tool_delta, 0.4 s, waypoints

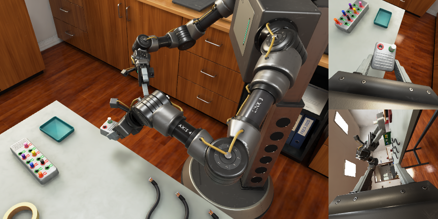R -52 719 903, 16 -1 -99, 1 100 -1, 68. L -147 737 674, -56 77 31, 47 -1 88, 58. Camera 864, 2 68 73, 100 -3 0

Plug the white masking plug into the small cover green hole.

R500500501500500500500 L490414565526500470490
